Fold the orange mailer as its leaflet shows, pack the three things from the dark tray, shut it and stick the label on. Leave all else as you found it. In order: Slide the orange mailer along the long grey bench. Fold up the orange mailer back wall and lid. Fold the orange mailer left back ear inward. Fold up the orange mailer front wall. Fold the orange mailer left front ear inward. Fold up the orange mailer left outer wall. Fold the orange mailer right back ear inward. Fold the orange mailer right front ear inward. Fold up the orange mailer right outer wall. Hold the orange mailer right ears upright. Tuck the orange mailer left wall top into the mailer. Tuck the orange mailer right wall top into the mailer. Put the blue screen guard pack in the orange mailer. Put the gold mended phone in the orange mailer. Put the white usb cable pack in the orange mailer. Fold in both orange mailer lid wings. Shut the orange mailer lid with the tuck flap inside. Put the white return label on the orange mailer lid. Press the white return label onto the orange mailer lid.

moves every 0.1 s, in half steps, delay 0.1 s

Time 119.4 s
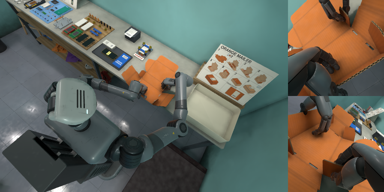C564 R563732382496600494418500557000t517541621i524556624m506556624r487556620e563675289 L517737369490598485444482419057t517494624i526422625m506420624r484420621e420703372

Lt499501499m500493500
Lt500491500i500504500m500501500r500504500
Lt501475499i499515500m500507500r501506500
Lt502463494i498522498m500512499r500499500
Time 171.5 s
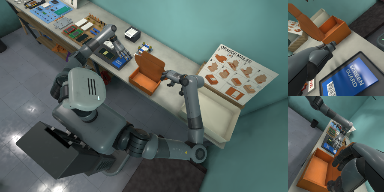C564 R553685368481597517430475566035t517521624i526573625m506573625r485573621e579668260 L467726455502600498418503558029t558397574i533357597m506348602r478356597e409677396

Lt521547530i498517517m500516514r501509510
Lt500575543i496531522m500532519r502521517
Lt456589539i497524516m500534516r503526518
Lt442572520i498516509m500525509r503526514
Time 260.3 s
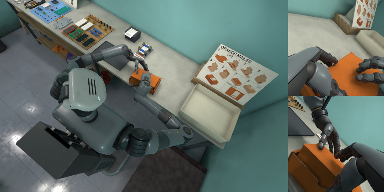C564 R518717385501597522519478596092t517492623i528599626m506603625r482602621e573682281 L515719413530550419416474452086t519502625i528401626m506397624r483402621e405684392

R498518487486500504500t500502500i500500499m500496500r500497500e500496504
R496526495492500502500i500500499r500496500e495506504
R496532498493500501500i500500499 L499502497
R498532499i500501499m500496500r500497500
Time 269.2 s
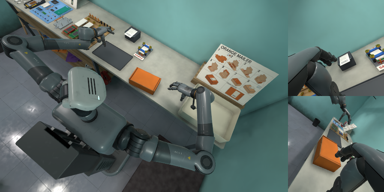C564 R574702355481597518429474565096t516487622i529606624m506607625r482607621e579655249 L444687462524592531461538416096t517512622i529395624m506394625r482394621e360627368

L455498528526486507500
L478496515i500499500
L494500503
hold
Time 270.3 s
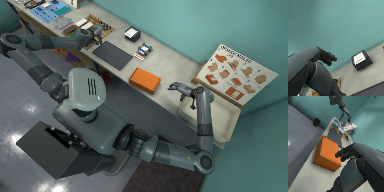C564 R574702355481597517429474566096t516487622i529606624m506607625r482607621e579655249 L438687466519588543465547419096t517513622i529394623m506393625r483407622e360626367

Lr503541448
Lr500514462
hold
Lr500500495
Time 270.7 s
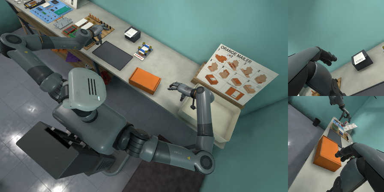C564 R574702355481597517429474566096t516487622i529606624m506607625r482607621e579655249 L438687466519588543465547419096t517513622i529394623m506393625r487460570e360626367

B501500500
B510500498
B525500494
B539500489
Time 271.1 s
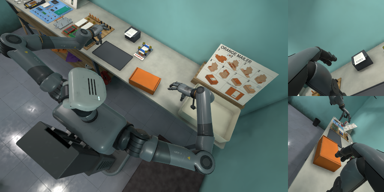C564 R575701356481597518429474566096t516487622i529606624m506607625r482607621e581655252 L439686467519588543465547419096t517512622i529394623m506393625r487460567e363626371

B546499486
B544499487
B532500491
B515500498
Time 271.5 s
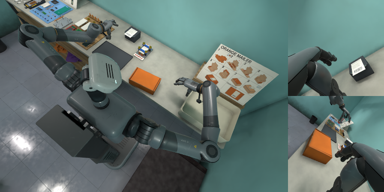C564 R590703369481597518432474569096t516487622i529606624m506607625r482607621e590655262 L459688485520589542461546420096t517512622i529394623m506393625r487460567e376626389

hold
hold
hold
hold
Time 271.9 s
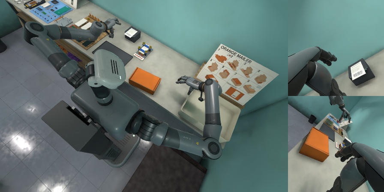C564 R589701368482597518432474568096t516487622i529606624m506607625r482607621e590655263 L458686485521588542462547421096t517512622i529394623m506393625r487460567e377626389

hold
hold
hold
hold
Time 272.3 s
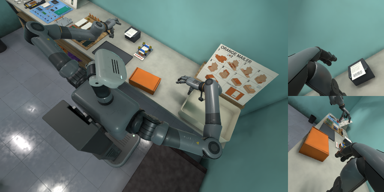C564 R590702369481597518432474569096t516487622i529606624m506607625r482607621e590655263 L459687486520588542461547420096t517512622i529394623m506393625r487460567e377626389

hold
L505506507t500499501i500502501m500502500
L507512513t500496502
L508514515t500494502m500501500
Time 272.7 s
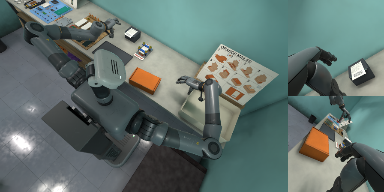C564 R590702369482597518432474568096t516487622i529606624m506607625r482607621e590655263 L459687486520588542461547420096t517512622i529394624m506394625r487460567e376627390

L511514517t500485504i500506502m500506501r500500497
L513514518t500497501i499505501m500504500r500500499
L511518517t500499499i499506500m500504499
L511516517t500502498i500502499m500503499r500500501
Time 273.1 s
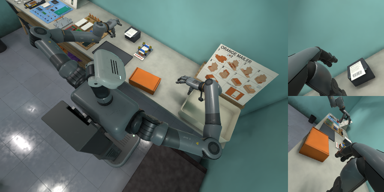C564 R590702369482597518432474568096t516487622i529606624m506607625r482607621e590655263 L461690490521589542461547420086t517501625i528400625m506399625r487460565e376637393

L511516517t500499499i500500499m500504500r500500501
L512516516t500498499i500502499m500505500
L511516517t500492501i500504500m500505500r500500499
L511516517500502500500t500479501i499511501m500510500r500500497
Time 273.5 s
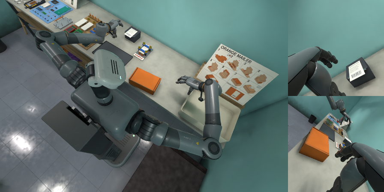C564 R590702369482597518432474568096t516487622i529606624m506607625r482607621e590655263 L464694494521588542461547420081t517501623i528404625m506404624r487460567e378646398

L511514517t500496500i500503500m500504500r500500501
L510514515t500501499i500503500m500504500r500500501
L509516516t500497500i500503500m500505500r500500501
L511516517t501481498i499510500m500511499r500500497
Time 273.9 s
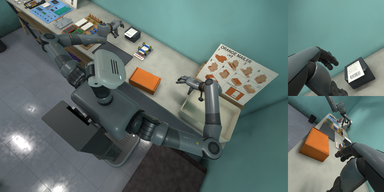C564 R590702369482597518432474568096t516487622i529606624m506607625r482607621e590655263 L466697497521589542461547421066t517493624i528410625m506410624r487460566e379650400

L511516517t500497500i500502500m500504500r500500501
L511516517i500503499m500501500r500500501
L511514517t499506500i500502499m500501500
L511516517t500497500i500501500m500502500
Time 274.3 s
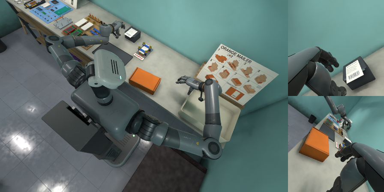C564 R590702369482597518432474568096t516487622i529606624m506607625r482607621e590655263 L468701501521589542461547421053t517486624i527415625m506417624r487460566e382656402

L511514517t501486498i500503500m500505499r500500498
L510514515t500498500i500504500m500503500r500500501
L509512512t500491499i499508500m500506500r500500499
L505508507t499506501i500502500m500500501r500500501
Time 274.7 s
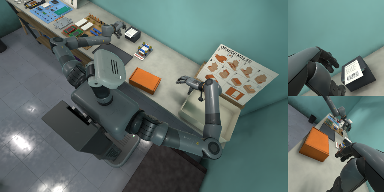C564 R590702369482597518432474568096t516487622i529606624m506607625r482607621e590655263 L470704505521589542461546421043t517479623i527420625m506421624r487460566e386660405

hold
hold
hold
hold
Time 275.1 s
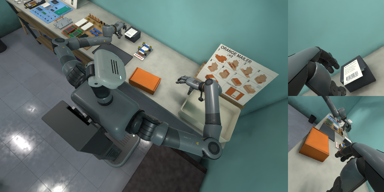C564 R590702369482597518432474568096t516487622i529606624m506607625r482607621e590655263 L471705506521588542461547421047t516485624i526422625m506421625r487460567e387662405

hold
L504518502509502496500t501497500i500501500m500501500
L510536503518502492500t501490499i500504500m500505499r500500499
L511552504522500489500t500496500m500504500r500500501
L511556506526500487500t501490498i500506499m500506499r500500499
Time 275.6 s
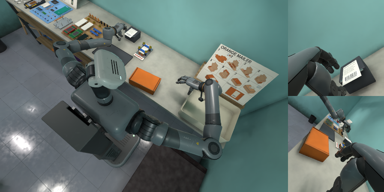C564 R590702369482597518432474568096t516487622i529606624m506607625r482607621e590655263 L473709506525584549462555425039t517479624i526424625m506424624r487460566e388676403

L511556508526500487500t499500500i500502500m500501500r500500501
L511556513522498489500t500498500i500501500m500501500r500499500
L515542519513498493500t501489498i500506500m500506499r500500498
L519526524506500497500t501500500i500500501m500500501r500500501
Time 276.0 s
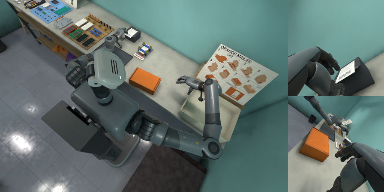C564 R590702369482597518432474568096t516487622i529606624m506607625r482607621e590655263 L475718509531573561467569435034t517477623i526427624m506427624r487460567e399699394

L523508529t500495499i500503500m500503500r500500499
L521506528t499506501i500499500m500499501r500500501
L520500527t499505501
L518502521
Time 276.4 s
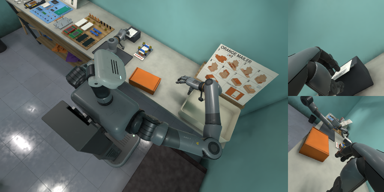C564 R590702369482597518432474568096t516487622i529606624m506607625r482607621e590655263 L479722516532571563469571437028t517473623i526430625m506430625r487460566e414705395

L509500512
L503500504
hold
hold
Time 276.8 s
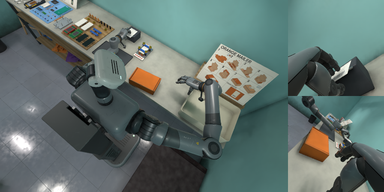C564 R590702369482597518432474569096t516487622i529606624m506607625r482607621e590655263 L481723518532571563469571437032t517477624i526429625m506429625r487460567e417705396

Lt500497500i500502500m500503500
Lt500495500i500505500m500505500
Lt500495500m500506500
Lt500496500i500505500m500506500
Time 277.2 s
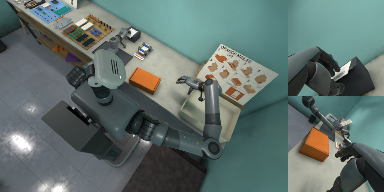C564 R590702369482597518432474568096t516487622i529606624m506607625r482607621e590655263 L481723518532571563469571437025t517474624i525432625m506433625r487460567e417705396

Lt500496500i500505500m500506500
Lt500496500i500505500m500506500
Lt500496500i500505500m500506500
Lt500496500i500505500m500501499
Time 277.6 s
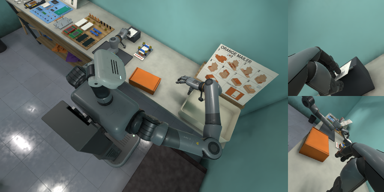C564 R590702369482597518432474568096t516487622i529606624m506607625r482607621e590655263 L481722518532570563469571437013t517468624i525439625m506440626r487460567e417705396

Lt500496500i500505500m500500499
Lt500495500i500505500
Lt500495500i500501500
Lt500497499i500502499m500501500
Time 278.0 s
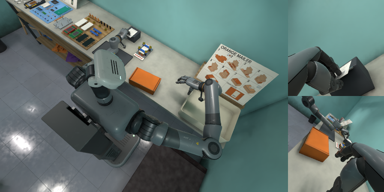C564 R590702369482597518432474568096t516487622i529606624m506607625r482607621e590655263 L481722518532570563469571437010t517467624i524442625m506440625r487460567e417705396

Lt501493498i500504498m500503499r500500499
Lt501493497i500506498r500500497
Lt501493498m500504499
Lr500500497
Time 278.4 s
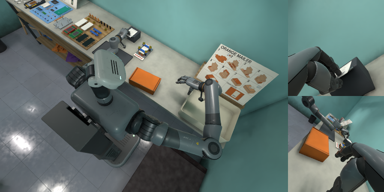C564 R590702369482597518432474568096t516487622i529606624m506607625r482607621e590655263 L481722518532570564469571437006t517464623i524443625m506440624r487460565e417705396

Lt500496499r500500497
Lm500504498
Lt501495499i500505499r500499498
L500500500t501494498m500505498r500499498
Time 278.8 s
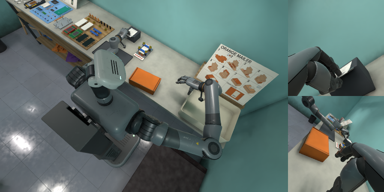C564 R590702369482597518432474568096t516487622i529606624m506607625r482607621e590655263 L481722518532570564469571437005t517463623i524443625m506441624r487460561e417705396

L496480498t501492498i500506498r500499498
L494458494i499506498m500505498r500499497
L487440486i500506498e422440526
L481430476r500499498
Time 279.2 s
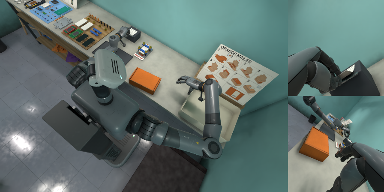C564 R590702369481597518432474569096t516487622i529606624m506607625r482607621e590655263 L481716517532571563469571437000t517459622i524446624m506445623r487458558e411702398

L479432475t500495498
L483436477
L486440479
L487448482t500495499r500500499
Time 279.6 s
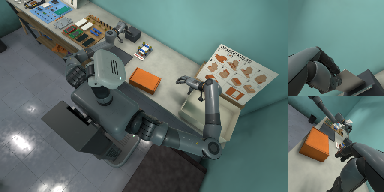C564 R590702369481597518432474568096t516487622i529606624m506607625r482607621e590655263 L477702512532571563469571437000t517459622i524447624m506445623r486457557e395688401

L491470488
hold
hold
hold
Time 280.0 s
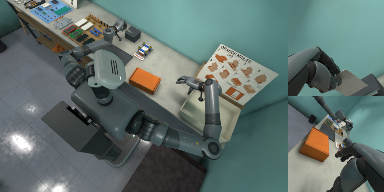C564 R590702369482597518432474568096t516487622i529606624m506607625r482607621e590655263 L475697510532571563468571437000t517459622i524447624m506445623r486457556e390681401

L516490463496510507500
L530482423492522511500i500505498m500503499
L538478397488530514500
L540480390487532516500e462390498
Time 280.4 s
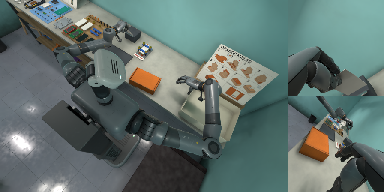C564 R590702369482597518432474568096t516487622i529606624m506607625r482607621e590655263 L480695499534575557458566438000t517459623i524447624m506445623r486457556e385674401

L543482387486534517500
L545482388486534517500
L546480386486534517500
L546478386486534517500
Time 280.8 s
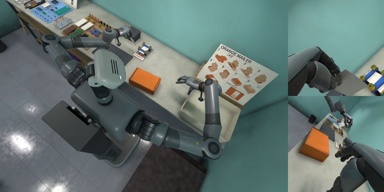C564 R590702369482597518432474568096t516487622i529606624m506607625r482607621e590655263 L491691471536585538433552447000t517459623i524447624m506445623r486457556e379647399

L545478388484534516500
L545480388484534516500
L545482388486534517500
L545482388486534517500
